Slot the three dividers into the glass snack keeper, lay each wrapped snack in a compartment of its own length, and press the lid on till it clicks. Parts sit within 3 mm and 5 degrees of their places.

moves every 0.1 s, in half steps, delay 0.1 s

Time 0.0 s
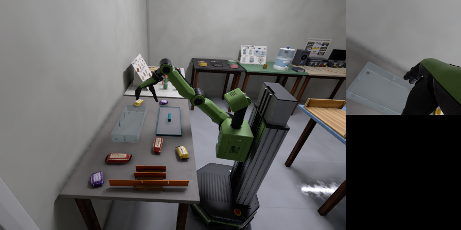C532 R469610470500600500401500516096t515488623i521606624m504606625r487607622e544611485

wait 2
Ri501500500r500489501
Ri502500500m501500500r500458494
Rm502500500r502437467
Rm502500500r503449447
Ri501500500r502477457
Rr501496479
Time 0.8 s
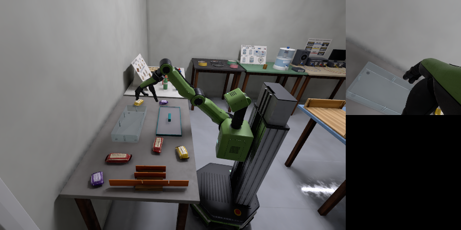C532 R469610470500600500401500516096t515488623i523606624m506606625r489543591e544611485

Rr500499493
Rr500500495
R500498500
R500494500e500494500
R500486500e500486500
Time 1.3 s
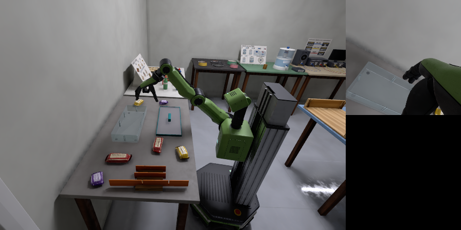C532 R469610470500600500401500516096t515488623i524605624m506606625r490540567e544611485

R500478500e500478500
R500472500e500472500
R500466500e500466500
R500460500e500460500
R498456499e502456501
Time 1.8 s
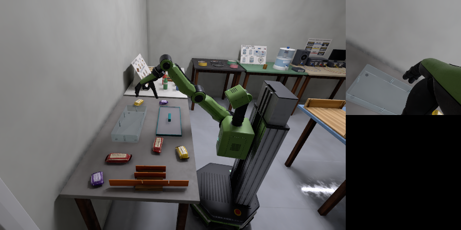C532 R469604470500600500401500516096t515488623i524605624m506606625r490540567e544605485

R498450499e503452499
R500444500e504448499
R500442500e504450499
R498446499e503452499
R496452499e500454500
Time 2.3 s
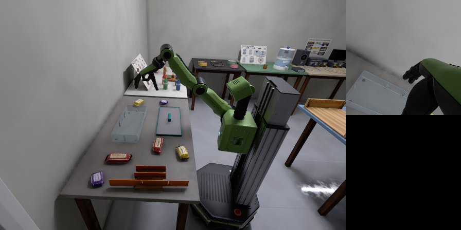C532 R469590470499600500401499516096t515488623i524605624m506606625r490540566e545592485

R496454499e500454500
R498454499e500454500
R498448499e503452499
R498448499e502454501
R498450499e502454501
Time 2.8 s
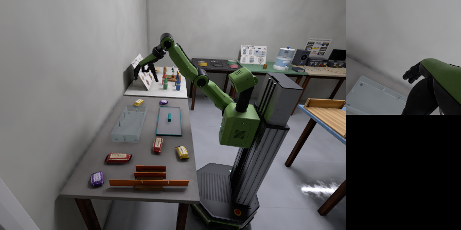C532 R469579470499600500401499516096t515488623i524605624m506606625r490540566e545579485

R498452499e500454500
R498454499e500454500
R498452499e500454500
R498450499e500454500
R498450499e503454499
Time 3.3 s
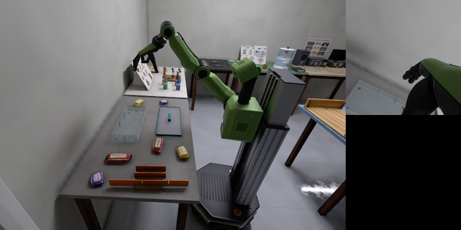C532 R469565470499600500401499516096t515488623i524605624m506606625r490540566e544567485

R498450499e503452499
R498452499e500454500
R498452499e500454500
R498452499e500454500
R498450499e503454499
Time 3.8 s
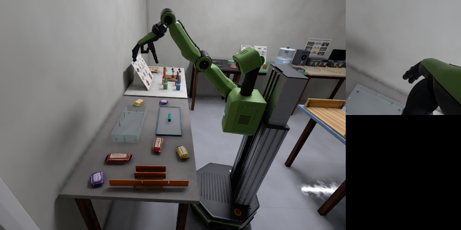C532 R469553470499600500401499516096t515488623i524605624m506606625r490540566e544554485

R499450497e503454499
R498452499e500454500
R498452499e500454500
R498450499e502452501
R498448499e503452499
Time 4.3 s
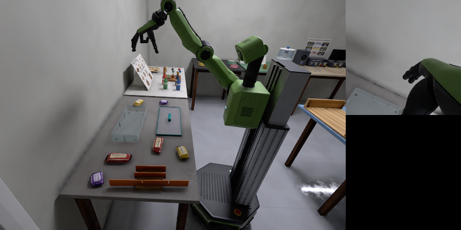C532 R469540470499600500401499516096t515488623i524605624m506606625r490540566e544542485

R498452499e500454500
R498452499e500454500
R498452499e500454500
R498450499e502454501
R498452499e500454500
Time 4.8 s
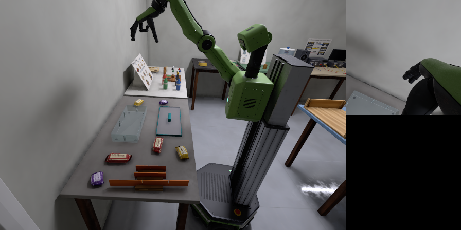C532 R469528470499600500401499516096t515488623i524605624m506606625r490540566e544529485

R498450499e502454501
R498452499e502454501
R498454499e500456500
R498460499e496458499
R498468499e496466499
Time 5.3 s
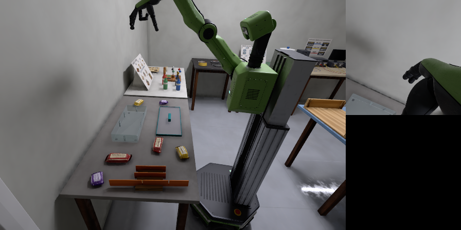C532 R469516470499600500401499516096t515488623i524605624m506606625r490540566e544517485

R498476499e498474499
R500484500e500484500
R502490501
hold
hold
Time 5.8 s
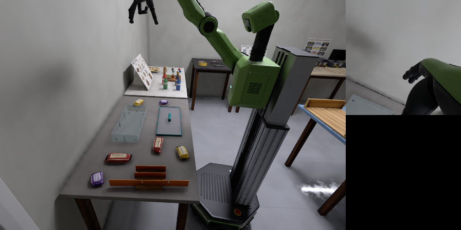C532 R469510470500600500401500516096t515488623i524605624m506606625r490540566e544511485

hold
R493526508496504492500t500506501i500490501m500493500
R485556518493510483500t500512501i500485501m500488500
R475590529491516473500t500512501i500486500m500488500
R470608536488518468500t500513500i500489500m500488500
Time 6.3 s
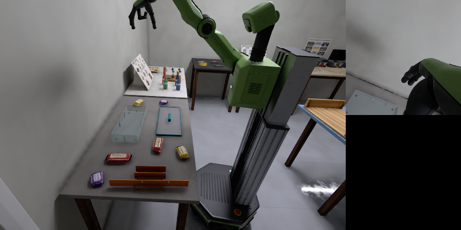C532 R467517472508600497402508520084t515496624i524593626m506597625r490540566e542513486

R473620539486520467500t500512500i500488500m500488500
R477622541488522468500t500513500i500487500m500488500
R483624541490524469500t500513500i500488500m500488500
R490622541490524469500t500511500i500488500m500488500
R493622542490524469500t500510500i500488500m500488500
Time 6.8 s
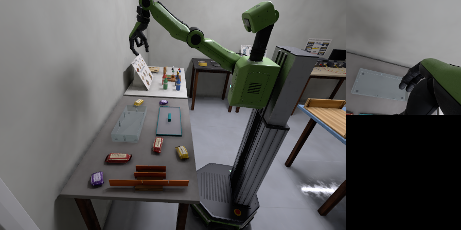C532 R462549482535592481415539536047t515515624i524575625m506579625r490540566e531527492

R496622541492526469500t500509500i500488500m500488500
R500624542494526470500t500509500i500494500m500488500
R507624541496526469500t500510500i500496500m500495500
R512622543496528471500t500504500m500496500
R517620542498528471500t500504500
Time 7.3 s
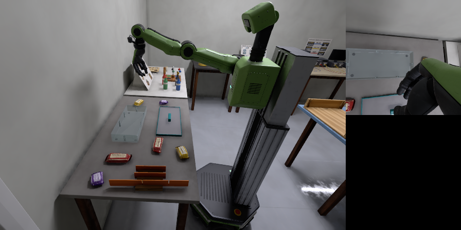C532 R463581492552578465440562550019t515529625i524562626m506564626r490540566e524545500

R520622544500528470500t500502499i500498499m500497499r500500499
R527620542500530470500t501507498i499496499m500495498r500500497
R532618541501532473500t500501500i500501500m500499500r501500500
R534618540503532474500i500502501m500501501r500500501
R536614541505532474500
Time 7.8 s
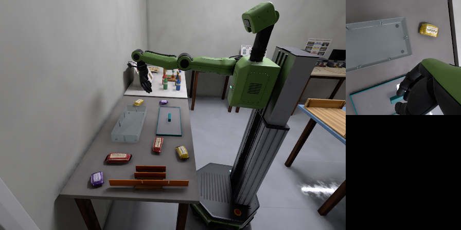C532 R470613503559563450474574562011t516534624i523560625m506560625r490540565e522563508

R540606538508532477500e503546527
R533584531509526482500e508536520
R526560522507520488500e503530516
R514534509
hold
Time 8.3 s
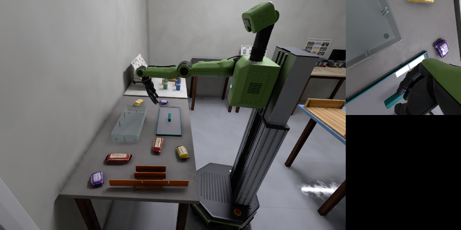C532 R479635511556556439502572569015t515532624i524562626m506561626r490540566e524577514

R499500497500500500500
hold
B500500501
B500500511
B500500528
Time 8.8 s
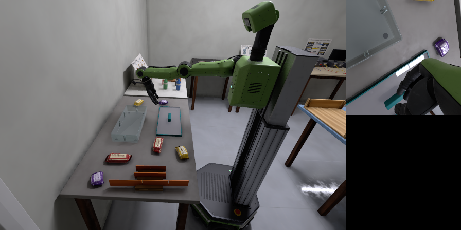C532 R478636511556557439502572569015t515532624i524562626m506561626r490540566e524577514

R499500496 B500500546
B500500556
B500500558
B500500551
R500498500 B500500535
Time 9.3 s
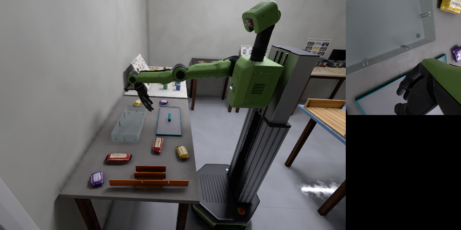C532 R471636485566556450490572569015t515532624i524562626m506561626r490540566e516577499

R499498502 B500500517
B501500507
R500500506 B502500509
B503500517
B504500527
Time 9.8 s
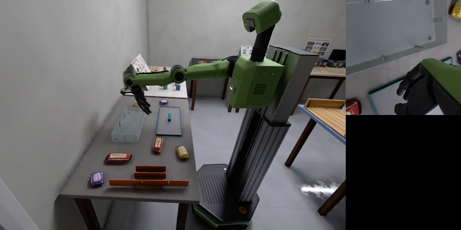C532 R469636477569556454486572568015t515532624i524562626m506561626r490540566e513577491

R499500496 B506500535
R499500496 B508500542
B509500548
R499500497 B509500555
B510501562
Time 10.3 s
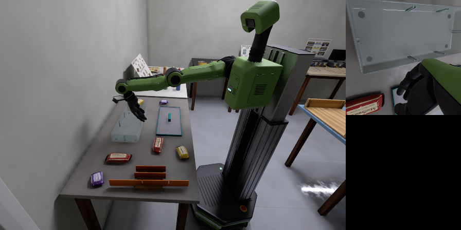C532 R465636454575557465476572565015t515532624i524562626m506561626r490540566e506578476

B511501567
R501500498 B513501571
B513501575
B514501578
R501500498 B514501582
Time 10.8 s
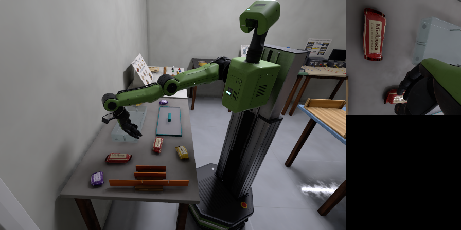C532 R465636414581556485460572557015t515532624i524562626m506561626r490540566e499578447

B515501584
R501500498 B515501586
B515501587
B515501587
B515501586
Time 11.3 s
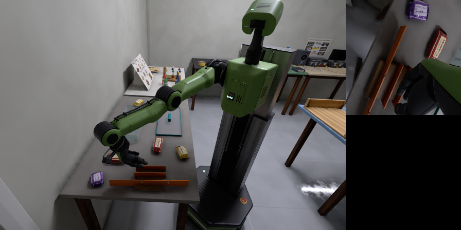C532 R476636371582556508446572543015t515532624i524562626m506561626r490540566e501578410

B515501584
B514501581
B513501579
B513501575
B512501570
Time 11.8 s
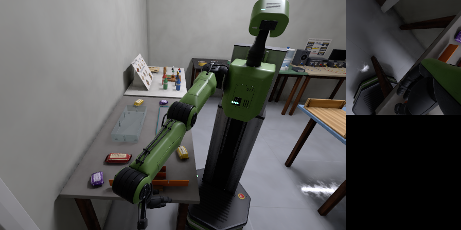C532 R505636328575556535435572523015t515532624i524562626m506561626r490540566e514578375

B511501565
B510501560
B510501554
R498500499 B509501546
B507501539
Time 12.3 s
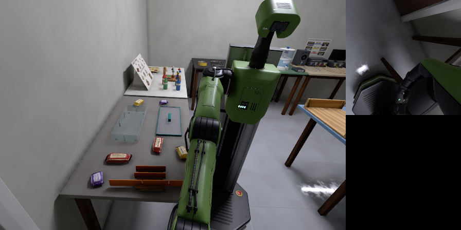C532 R531636305565557551431572508015t515532624i524562626m506561626r490540566e530578352

B505501532
R497498501 B504501525
B503501517
R496500501 B502500509
hold
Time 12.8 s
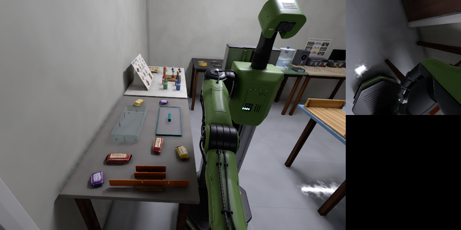C532 R544636297560557557431572501015t515532624i524562626m506561626r490540566e540577343

hold
hold
hold
hold
R500498500
R500492500e502490501
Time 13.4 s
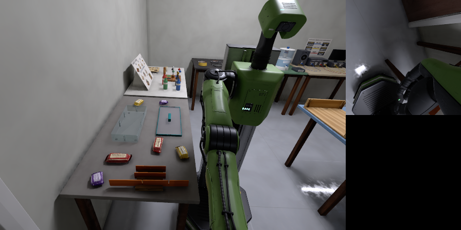C532 R543636297560556557431572501015t515532624i524562626m506561626r490540566e540577342

R500482500e500482500
R500472500e500472500
R500464500e500466500
R500458500e500462500
R500452500e500458500
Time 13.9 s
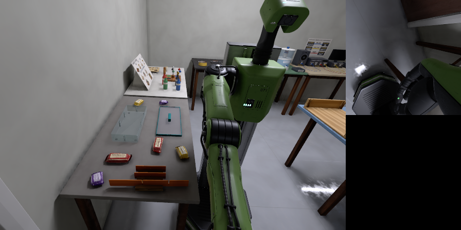C532 R543629297560556557431572502015t515532624i524562626m506561626r490540566e540572342

R502450501e500454500
R502452501e500454500
R502454501e500452500
R499452502e500452500
R500452500e500452500
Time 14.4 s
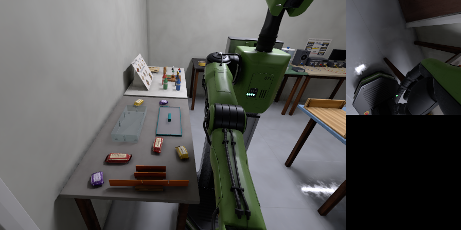C532 R543616297560556557431572502015t515532624i524562626m506561626r490540566e540560342

R500454500e500454500
R500456500e500454500
R500454500e500456500
R500454500e500454500
R499454502e500454500
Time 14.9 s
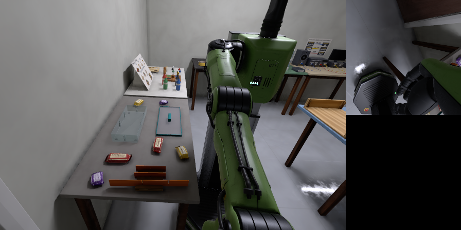C532 R543604297560556557431572501015t515532624i524562626m506561626r490540566e540548342

R501454503e500452500
R502454501e500454500
R500454500e500454500
R500452500e500452500
R500454500e500454500
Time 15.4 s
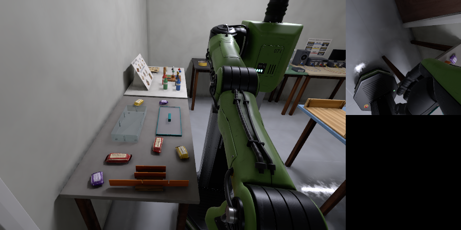C532 R543591297560556557431572502015t515532624i524562626m506561626r490540566e540535342

R500452500e500452500
R502454501e500454500
R500452500e500452500
R500452500e500452500
R500452500e500452500
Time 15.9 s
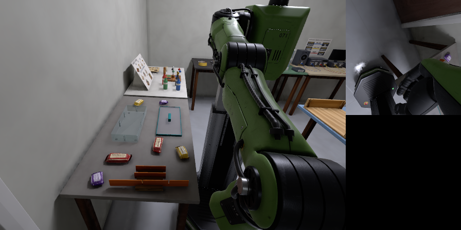C532 R543579297560556557431572502015t515532624i524562626m506561626r490540566e540523342

R500456500e500454500
R500462500e500460500
R500472500e501466503
R500480500e501476503
hold
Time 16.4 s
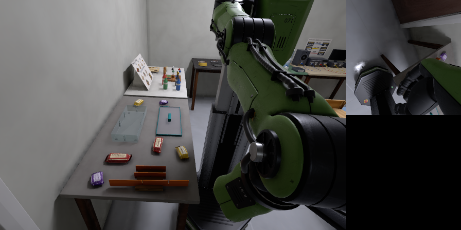C532 R543569297560556557431572501015t515532624i524562626m506561626r490540566e540512342

hold
hold
hold
hold
R485518512505512504500
R466544524511524510500
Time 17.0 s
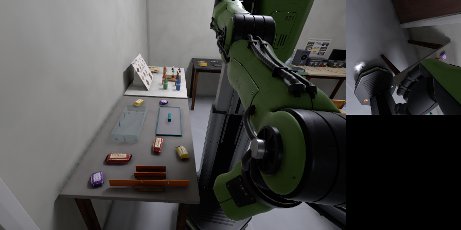C532 R543569297560556557431572502015t515532624i524562626m506561626r490540566e540510342

R446572538517536517500
R436586547520544522500
R432592554521548525500
R436584553518544526500
R462552535510528519500
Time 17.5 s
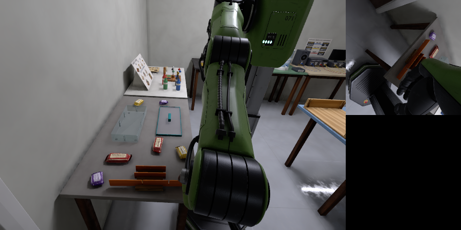C532 R530587307568559544427558535015t515532624i524562626m506561626r490540566e532521346

R489520513e495528513
R502502501e501506504
Re502502501
hold
hold
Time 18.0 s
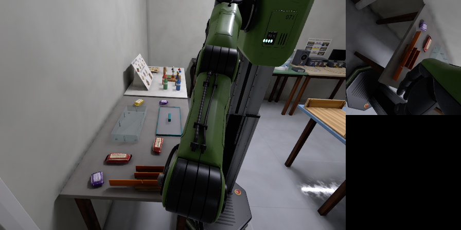C532 R525594311568563538428550547015t515532624i524562626m506561626r490540566e529527349

R481524519505512508500
R478528520505514510500
R488516510502508505500
R498498499
hold
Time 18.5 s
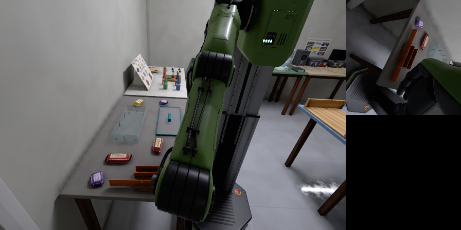C532 R522598313568565535429546553015t515532624i524562626m506561626r490540566e528529350

hold
R490514509502506505500
R490516511502508505500
R494508506501504503500
hold
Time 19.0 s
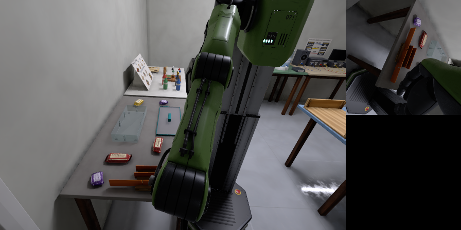C532 R521600315567566534429544556015t515532624i524562626m506561626r490540566e527530351

hold
hold
R490522516500498500500
R478546532503496499500
R468570554504496499500
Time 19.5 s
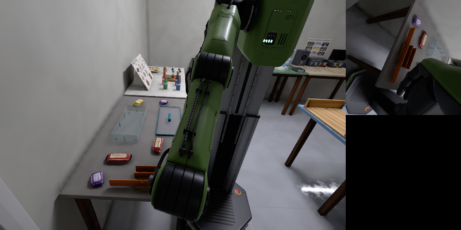C532 R520601315567566534429544555015t515532624i524562626m506561626r490540566e527533352

R463578567507496498500
R459582585511498500500
R459574591514500503500
R457570597516506508500
R456564599518514515500
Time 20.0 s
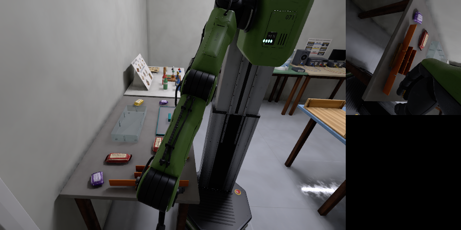C532 R510621335567563540428540557015t515532624i524562626m506561626r490540566e522547362

R452556593518522526500
R450552586516530538500
R451544570511534546500
R457536555507536551500
R464530540503536552500
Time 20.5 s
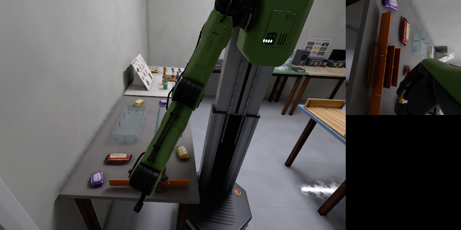C532 R497636357557574536437512576015t515532624i524562626m506561626r490540566e516558376

R467526533498534552500
R471522528496534554500
R476520525492534552500
R481518519488534551500
R484516515484534550500
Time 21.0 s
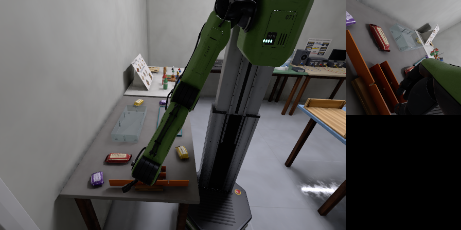C532 R487644365525595520464490593015t515532624i524562626m506561626r490540566e516566389

R491516512480534548500
R498518510480532544500
R502522507483524530500
R501524503488514515500
R500516500494506506500
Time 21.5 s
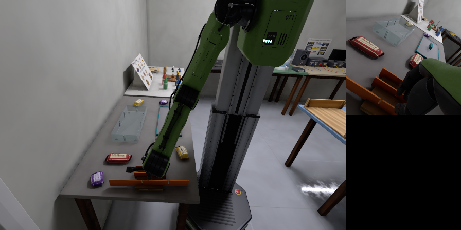C532 R484649368489599502495497600015t515532624i524562626m506561626r490540566e519572401

hold
R500500500500500500500
hold
R500502500
R501512498501500498500
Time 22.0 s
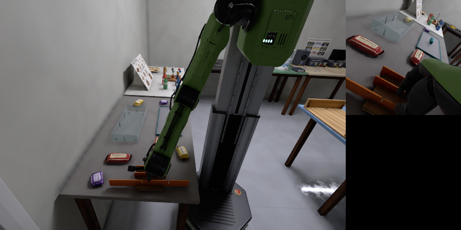C532 R484651368487599500497499600015t515532624i524562626m506561626r490540566e519573401

R499522497499500496500
R499528497
R500528500499500497500
R500524500499500497500
R500518500499500497500
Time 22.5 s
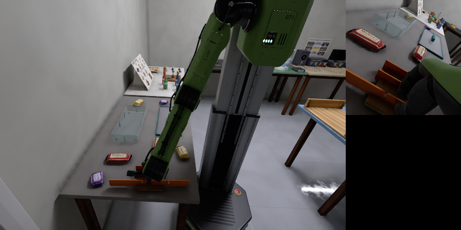C532 R483656368489599500498500600015t515532624i524562626m506561626r490540566e519571397

R501510498
R502504501
hold
hold
Rt500505500i500494500m500494500
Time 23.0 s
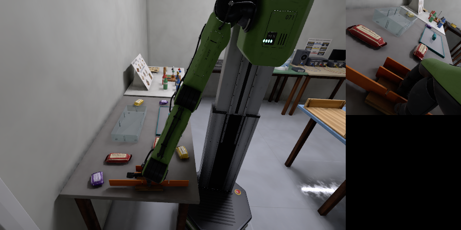C532 R484659368490600499498500600015t515532624i524562626m506561626r490540566e519570394

hold
Rt500505500i500493499m500494499
Rt500505500i500493499m500494499
R500500500t500504500m500495500
Rt500501500i500497500m500498500
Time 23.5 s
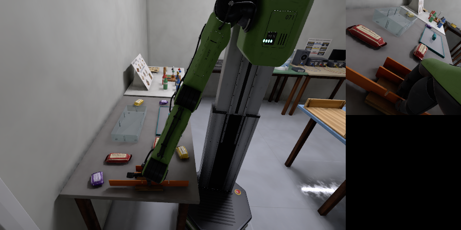C532 R484659368490600499498500600001t515537625i524553626m506554625r490540566e519570394

Rt500505498i499499499m500500499r500500499
Rt500507497m500499498r500500497
Rt500508498i499497499m500497499
Rm500496499r500500497
Rt501506499i499495499r500500497
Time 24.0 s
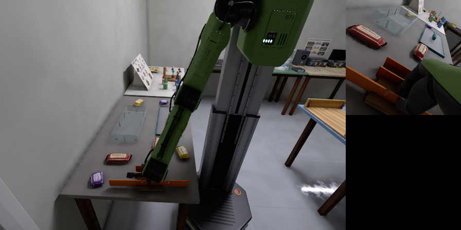C532 R484659368490600499498500600000t515539624i524554625m506554625r490540564e519570394

hold
Rr500501497
R501490498
R501472498504500501500
R500454500506498502500
